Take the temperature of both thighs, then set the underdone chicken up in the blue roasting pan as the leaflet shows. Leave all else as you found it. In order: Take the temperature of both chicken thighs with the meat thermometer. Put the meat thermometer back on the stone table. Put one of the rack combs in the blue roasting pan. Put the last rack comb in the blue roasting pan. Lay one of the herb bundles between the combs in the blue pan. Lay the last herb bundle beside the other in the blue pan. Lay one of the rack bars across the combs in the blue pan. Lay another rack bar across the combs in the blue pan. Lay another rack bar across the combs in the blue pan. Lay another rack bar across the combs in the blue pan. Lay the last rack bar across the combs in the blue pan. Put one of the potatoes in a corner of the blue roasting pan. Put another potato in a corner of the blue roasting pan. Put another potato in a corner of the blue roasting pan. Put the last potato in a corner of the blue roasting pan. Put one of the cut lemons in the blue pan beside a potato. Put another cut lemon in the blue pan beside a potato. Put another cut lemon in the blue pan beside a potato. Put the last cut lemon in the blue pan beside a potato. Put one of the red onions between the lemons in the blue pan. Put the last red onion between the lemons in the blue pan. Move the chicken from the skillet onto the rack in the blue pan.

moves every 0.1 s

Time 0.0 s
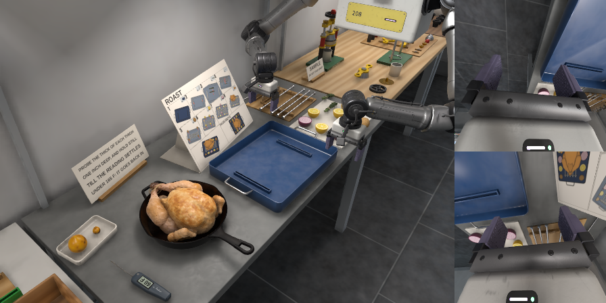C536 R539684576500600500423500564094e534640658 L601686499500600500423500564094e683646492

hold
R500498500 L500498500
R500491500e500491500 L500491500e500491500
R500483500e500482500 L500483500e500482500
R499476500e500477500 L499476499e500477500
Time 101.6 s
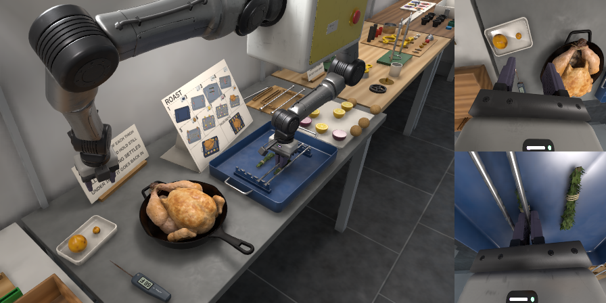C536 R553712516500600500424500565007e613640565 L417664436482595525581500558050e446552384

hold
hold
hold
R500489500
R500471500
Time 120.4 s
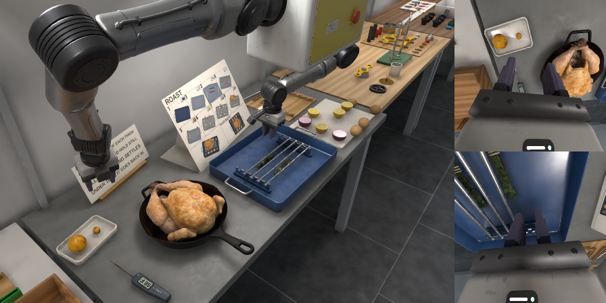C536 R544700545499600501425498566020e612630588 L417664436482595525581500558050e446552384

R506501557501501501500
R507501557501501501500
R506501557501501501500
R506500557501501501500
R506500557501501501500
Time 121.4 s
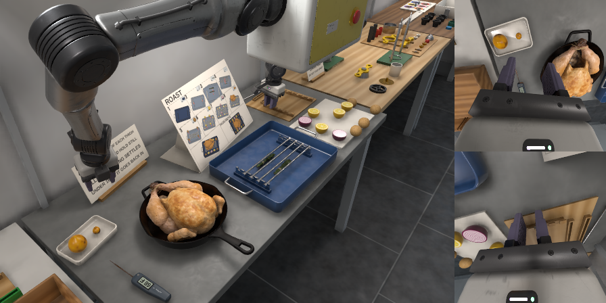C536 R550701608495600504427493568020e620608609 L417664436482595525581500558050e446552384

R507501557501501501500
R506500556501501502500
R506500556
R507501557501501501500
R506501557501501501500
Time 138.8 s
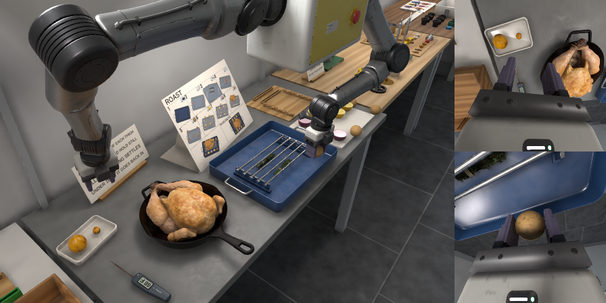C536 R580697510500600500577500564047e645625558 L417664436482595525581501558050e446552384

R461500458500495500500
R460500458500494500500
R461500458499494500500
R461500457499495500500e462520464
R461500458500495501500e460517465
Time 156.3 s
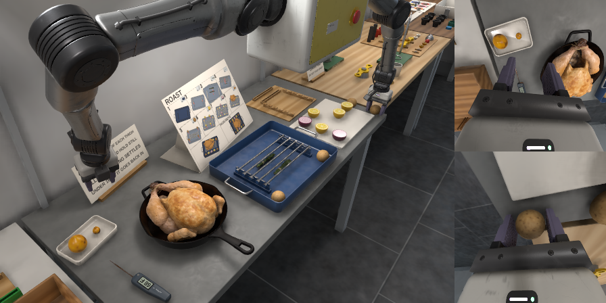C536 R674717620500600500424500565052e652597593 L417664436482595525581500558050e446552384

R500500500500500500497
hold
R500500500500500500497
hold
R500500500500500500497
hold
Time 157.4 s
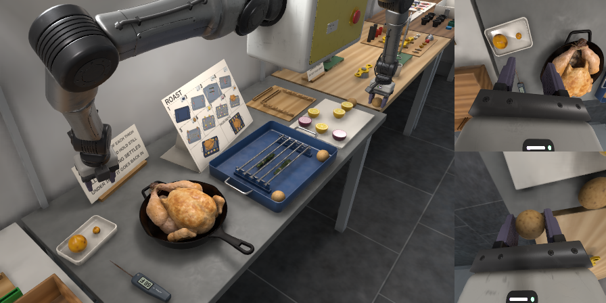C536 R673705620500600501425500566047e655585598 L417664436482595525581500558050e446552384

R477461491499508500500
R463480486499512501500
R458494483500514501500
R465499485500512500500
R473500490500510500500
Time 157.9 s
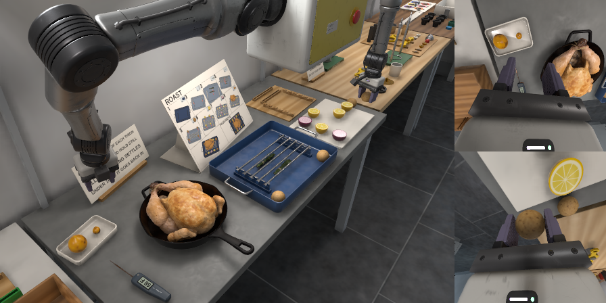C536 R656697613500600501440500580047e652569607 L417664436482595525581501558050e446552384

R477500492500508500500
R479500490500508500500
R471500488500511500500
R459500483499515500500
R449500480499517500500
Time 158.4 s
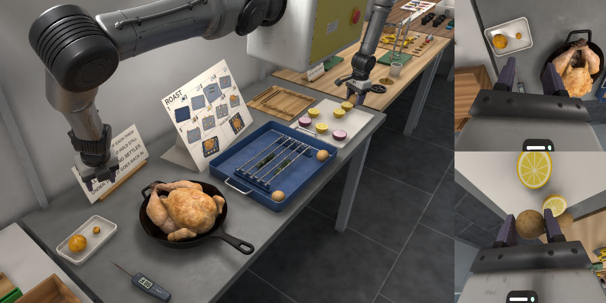C536 R640697606500600500458500591047e649569609 L417664436482595525581500558050e446552384

R447500478500518500500
R448500479500519501500
R448501479500519501500
R448501480500519500500
R447500479500519500500
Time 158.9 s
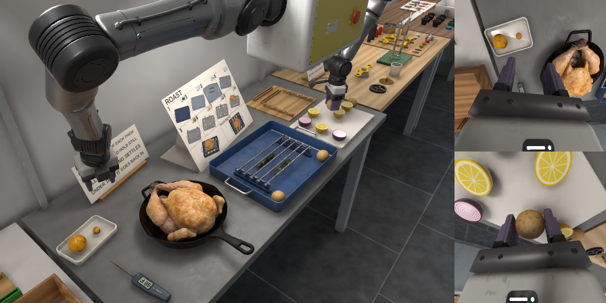C536 R615697596501600500488500599047e647577610 L417664436482595525581501558050e446552384

R448500479500518501500
R448500479500518501500e487528499
R448500479500518500500
R448500480500518500500
R448500479500519500500
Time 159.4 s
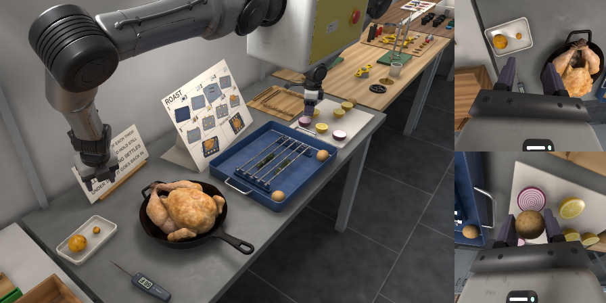C536 R588697585500600500521500598047e640592608 L417664436482595525581501558050e446552384

R448500479500519500500
R448500479500519500500
R448501479500519501500
R448502479500518501500
R449504480500518500500e466537485
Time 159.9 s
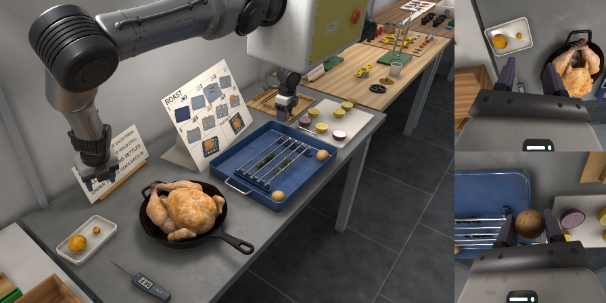C536 R559698573500600500555500583047e627612602 L417664436482595525581501558050e446552384

R459514484500514500500e468533485
R474530490500509500500e475527483
R489539495500504500500e483521484
R497537498
R499528500
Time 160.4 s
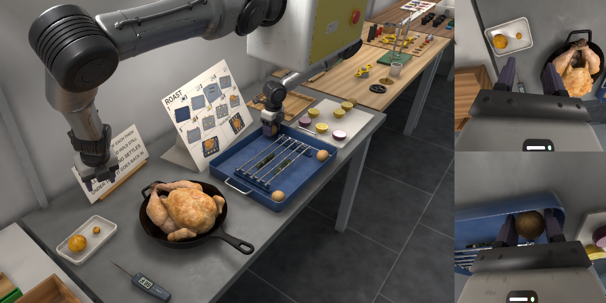C536 R549713569501600500565500576047e615625594 L417664436482595525581501558050e446552384

R501517501
R501509501
hold
hold
R500502500500501500510
R500502500500501500509
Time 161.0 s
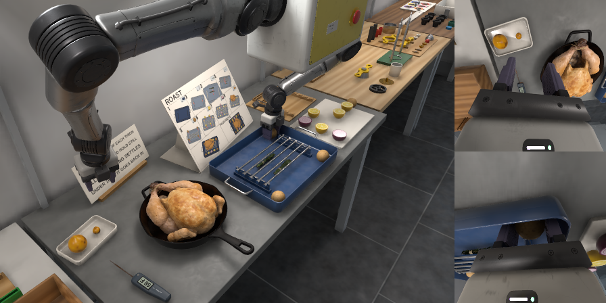C536 R549716569500600500565500576047e614627592 L417664436482595525581500558050e446552384

hold
hold
hold
R500487500
R500467500
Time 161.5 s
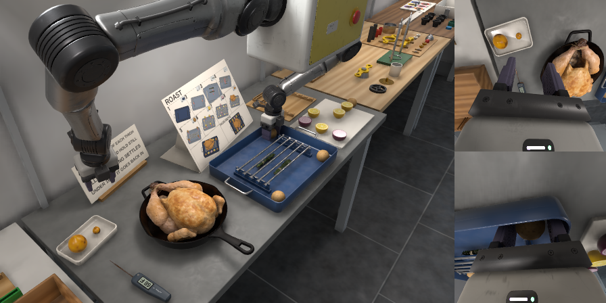C536 R549715569500600500565500576056e615627593 L417664436482595525581501558050e446552384

R507457505500503500500
R519460513500508500500
R533473520500514500500
R543485527500518500500e535466514
R548494531500520500500
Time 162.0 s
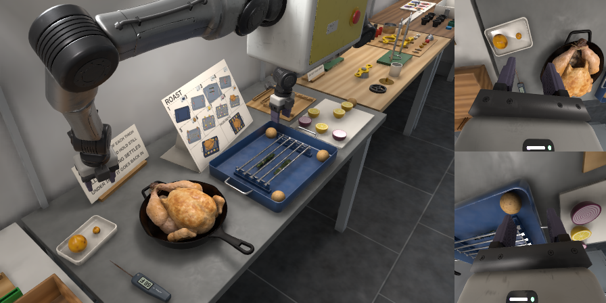C536 R558699575500600500575500566056e628614600 L417664436482595525581500558050e446552384

R549495533500521500500
R549496531500522500500
R548496531500522500500
R548496532500521500500
R548495532500521500500
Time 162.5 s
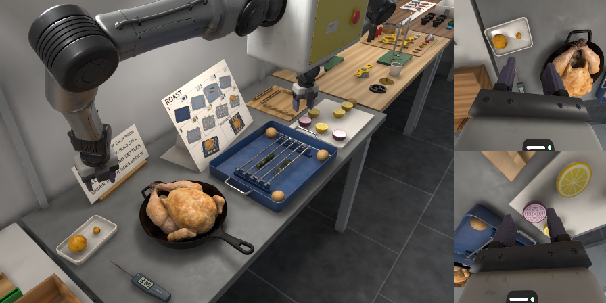C536 R585696593500600500596500529056e644594604 L417664436482595525581500558050e446552384

R548496531500521500500
R548496531500521500500
R548496532500521500500
R548495532500521500500
R548495531500522499500
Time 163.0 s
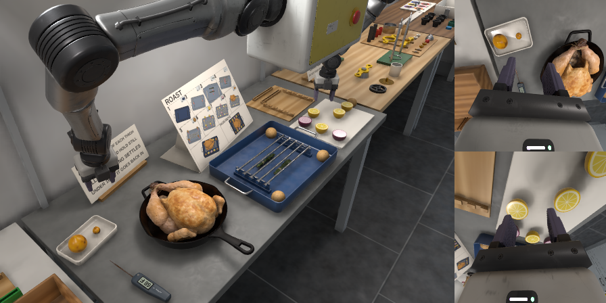C536 R610694610500600500600500491056e649576608 L417664436482595525581500558050e446552384

R548496531500522499500
R547496531500521500500
R547496530500520500500
R543496528501519500500
R539497525501517500500
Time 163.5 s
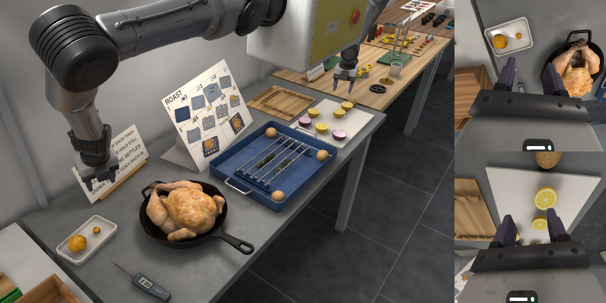C536 R633692624500600500591500458056e649567610 L417664436482595525581500558050e446552384

R535497523500516500500
R531497520500514500500
R525498516500511500500
R517499511500508500500
R508500505
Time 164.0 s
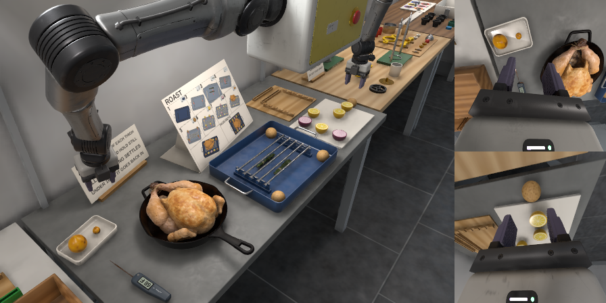C536 R649691635500600501578500437056e650567610 L417664436482595525581500558050e446552384

R503500502
hold
hold
hold
R501519500500501500510
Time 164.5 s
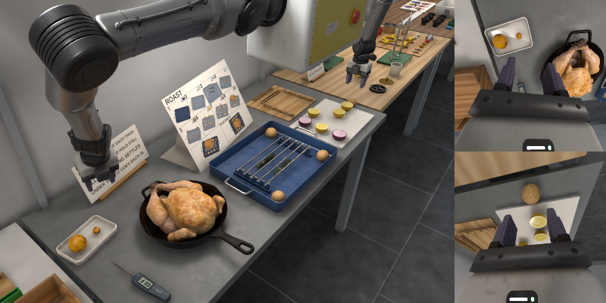C536 R650691636500600501576500435056e650567609 L417664436482595525581500558050e446552384

R503537501
R502545499
R502541500
R501535502
R501529501
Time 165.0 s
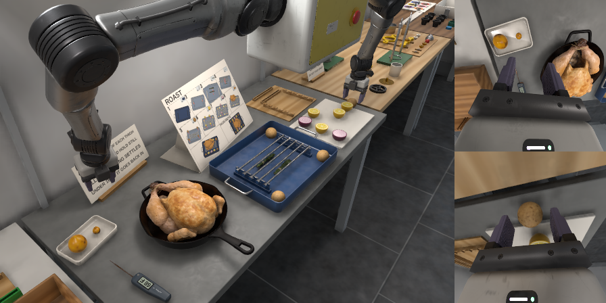C536 R651710636500600500576500435066e649590602 L417664436482595525581501558050e446552384

R500522500
R500515500
R500508501
hold
hold
hold
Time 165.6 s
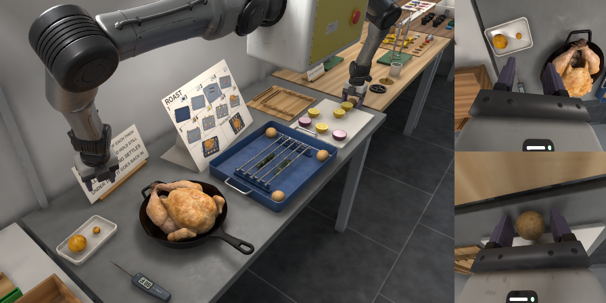C536 R651717636500600501576500435066e646598598 L417664436482595525581500558050e446552384

R500500499500500500497
hold
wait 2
R500500500500500500497
hold
R500500500500500500497
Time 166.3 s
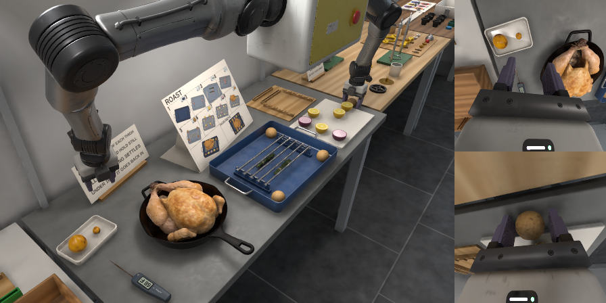C536 R651717636500600501576500435060e646598598 L417664436482595525581500558050e446552384

hold
R500500500499500500497
hold
R500500501500500500497
hold
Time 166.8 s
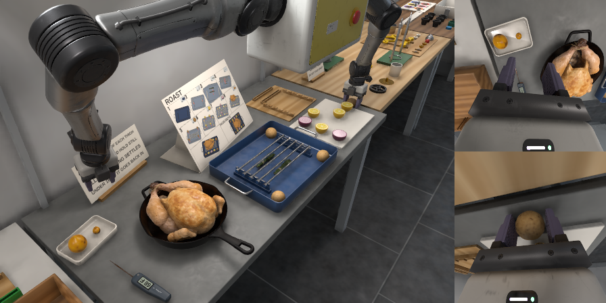C536 R651717636500600500576500435051e646599598 L417664436482595525581500558050e446552384

R500500500500500500497
hold
R500500500500500500497
hold
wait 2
R500490500
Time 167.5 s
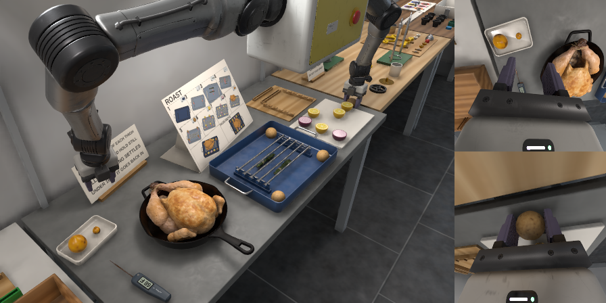C536 R651717636500600500576500435046e646599598 L417664436482595525581500558050e446552384

R500472500
R498457499500498500500
R491451494500497500500
R481461485500495500500
R474479478499493500500
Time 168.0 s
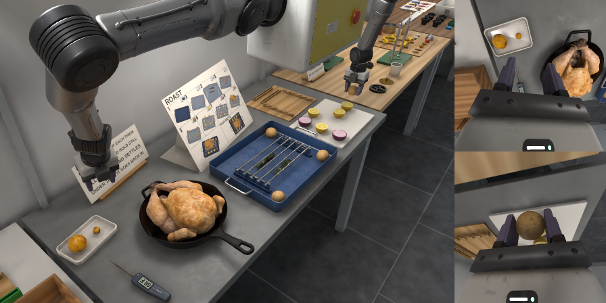C536 R648698634501600501579500438046e650575607 L417664436482595525581500558050e446552384

R469494474499491501500
R467499472499490500500
R466500471500490500500
R463499471500490500500
R460500468500488500500
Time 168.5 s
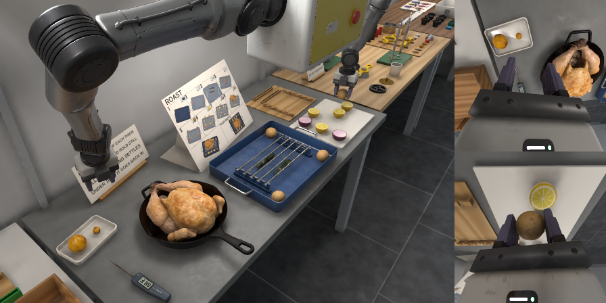C536 R633697621500600500587500451046e650572609 L417664436482595525581501558050e446552384

R457500466500487500500
R456500464500487501500
R457500464500487501500
R457500464500487500500e495522496
R456500464500487500500
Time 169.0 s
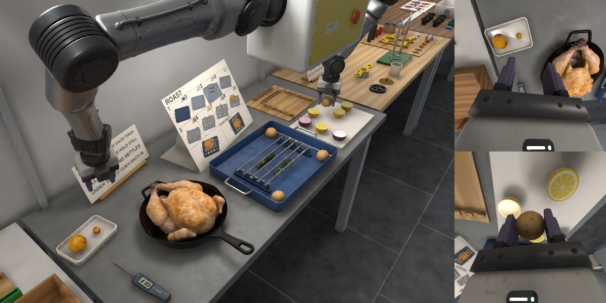C536 R608697601500600500597500474046e649580606 L417664436482595525581501558050e446552384

R455500465500487500500
R457501464499487500500
R456500464500487500500
R456500464500487500500
R456500464500487500500
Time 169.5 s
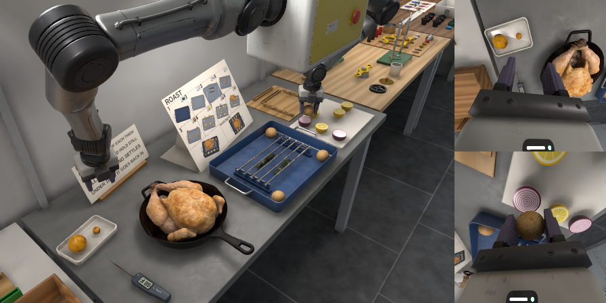C536 R585697582500600500600500498046e644597601 L417664436482595525581501558050e446552384

R456500464500487500500
R456500464500487500500e474539488
R456500464500487500500e470538488
R456500464499487500500e468537486
R456500464499487500500e465536483
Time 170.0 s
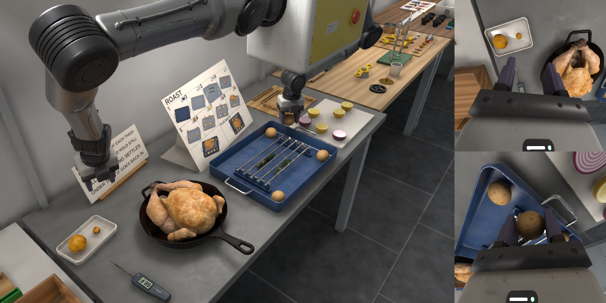C536 R562697563500600500598500522046e630618594 L417664436482595525581501558050e446552384

R456500464500487500500e462534482
R456500464500487501500e459531482
R457500464500487500500
R457500464500487500500
R456500464500487500500
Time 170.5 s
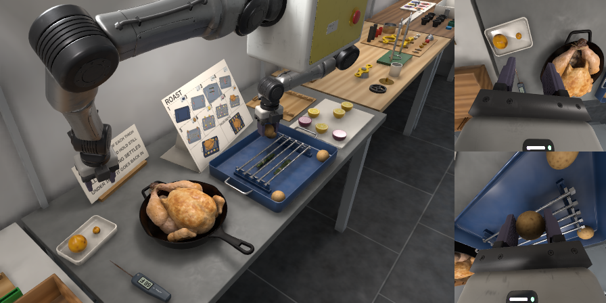C536 R540697544500600500590500544046e609634584 L417664436482595525581501558050e446552384

R456500464500487500500e452519479
R456500465500487500500e450515480
R456500465500487500500e450512478
R456499464499488500500e451509476
R457500464499488500500e451506475
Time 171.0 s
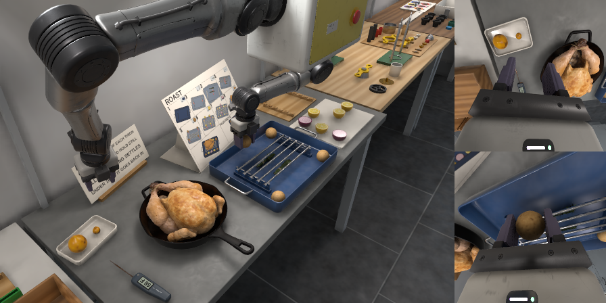C536 R517697525501600500577500564046e583641572 L417664436482595525581501558050e446552384

R457502465500487501500e452503474
R461508468500488501500e457500473
R473523477500492500500e469500476
R485536488500496500500
R496539497
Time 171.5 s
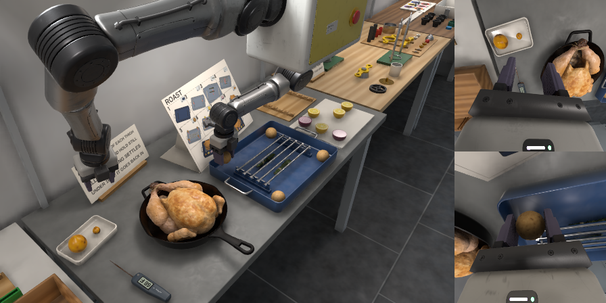C536 R500706512500600500565499576046e564642559 L417664436482595525581501558050e446552384

R500533499
R501523500
R501512500
R500504501
hold
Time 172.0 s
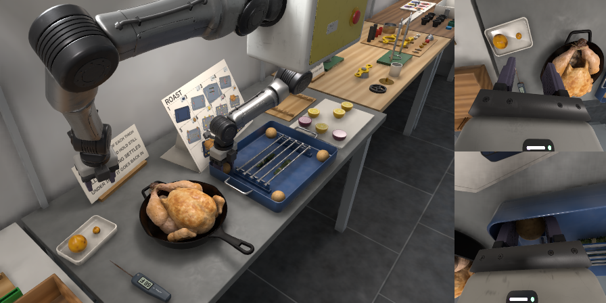C536 R500716511500600500565500576047e563643555 L417664436482595525581501558050e446552384

R500501501
hold
R500501501500500500509
hold
hold
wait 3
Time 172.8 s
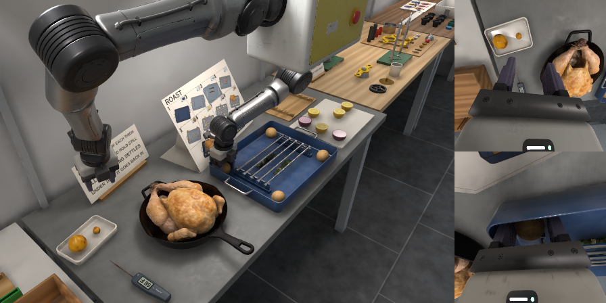C536 R500716512500600500565500576055e563643555 L417664436482595525581500558050e446552384

R500494500
R500476500
R504461502e506498517
R514458508
R526467516
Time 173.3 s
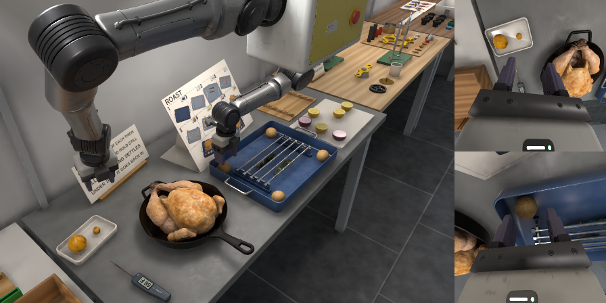C536 R503701514499600500565500576055e566642561 L417664436482595525581501558050e446552384

R540480523
R548490527
R551495530e546492534
R550495530e545489534
R549495530e546486531
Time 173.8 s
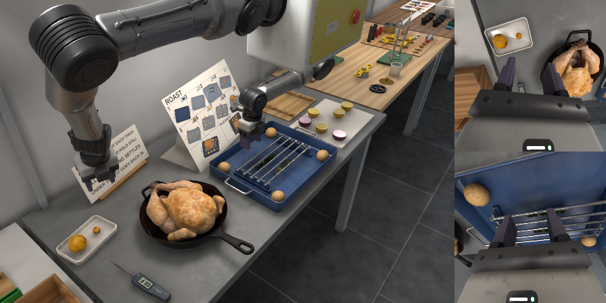C536 R527696528500600500565500576055e588639577 L417664436482595525581500558050e446552384

R550495528e547483529
R550495528
R549495529
R549495529
R550495528
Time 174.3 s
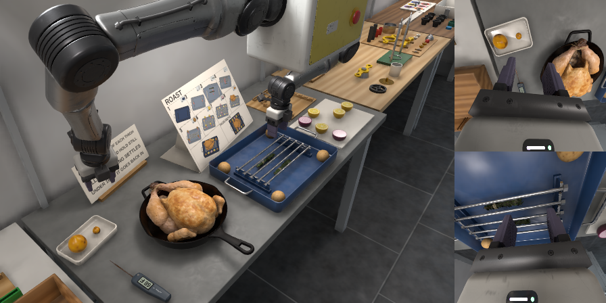C536 R553693543500600500565500576055e612628591 L417664436482595525581500558050e446552384

R550495529e541464524
R549495529e538460524
R549494529
R549494528
R549495529
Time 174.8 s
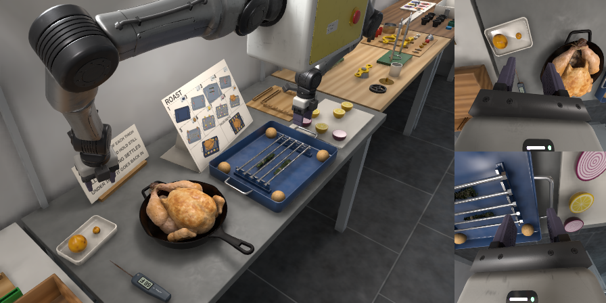C536 R579690558500600500565500576055e633607602 L417664436482595525581500558050e446552384

R549495529
R549495529
R546495527
R536496521
R524497514
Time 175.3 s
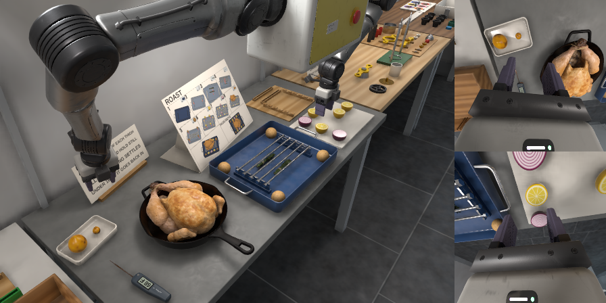C536 R601688571500600500565500576055e645585607 L417664436482595525581500558050e446552384

R513499507
R506499503
R501500501
hold
hold
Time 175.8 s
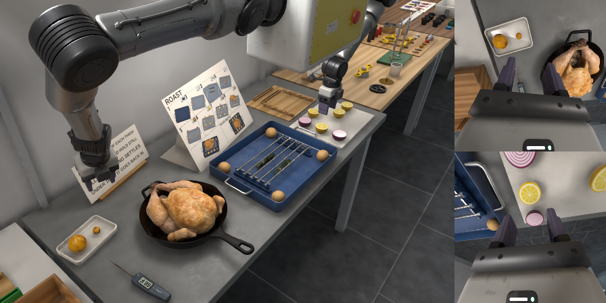C536 R603688572500600500565500576055e646582608 L417664436482595525581500558050e446552384

hold
R500500500500500500514
hold
hold
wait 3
R499505501
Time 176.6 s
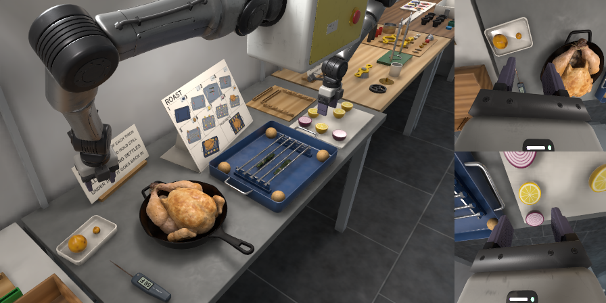C536 R603688572500600500565500576069e646582608 L417664436482595525581500558050e446552384

R497521503
R495536504
R495540503e488530495
R497536502
R499531502500499500500
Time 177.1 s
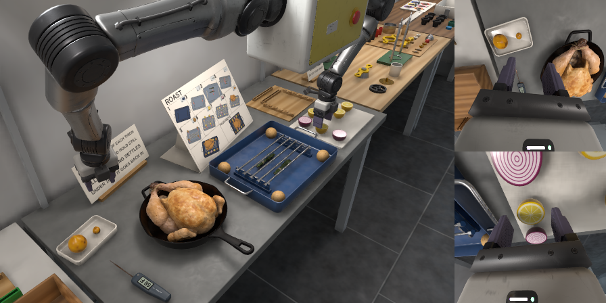C536 R601705574500600500565500576069e642594606 L417664436482595525581501558050e446552384

R500526500
R500519499
R500513500
R501506501
hold
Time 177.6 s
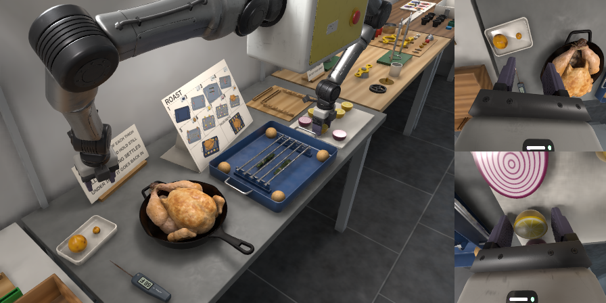C536 R602713574500600500564500576069e640600603 L417664436482595525581501558050e446552384

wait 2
R500500500500500500497
R500500500500500500496
hold
R500500500500500500497
hold
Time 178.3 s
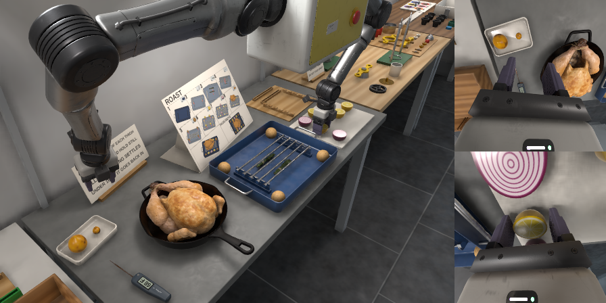C536 R602713574500600500565500576063e640600603 L417664436482595525581500558050e446552384

R500500500500500500497
hold
R500500500500500500497
hold
R499500500500500500497
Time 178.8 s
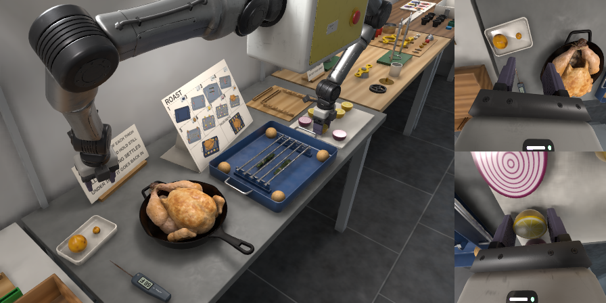C536 R602713574500600500565500576057e640600603 L417664436482595525581500558050e446552384

hold
R500500500500500500497
hold
hold
R500495500500500500497
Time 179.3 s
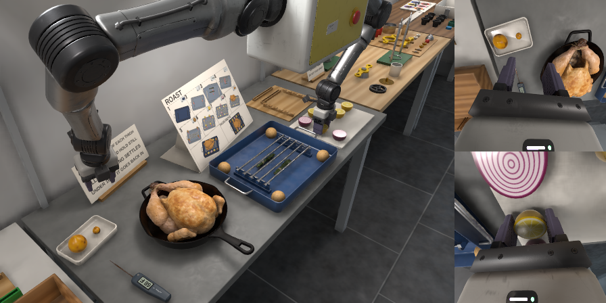C536 R602713574500600500565500576051e640600603 L417664436482595525581500558050e446552384

R500479500
R498465497
R495459489
R488465477
R482480464
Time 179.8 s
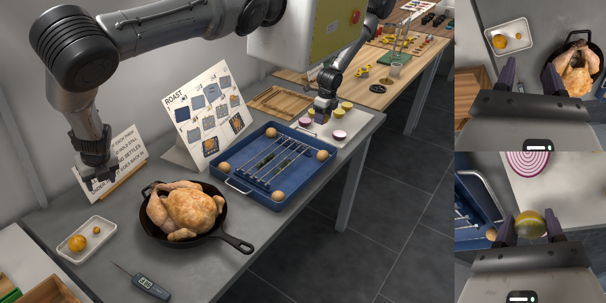C536 R599697570500600500564500576050e643592605 L417664436482595525581500558050e446552384

R477494454e490530488
R475500450
R474500451
R476500452
R476500451
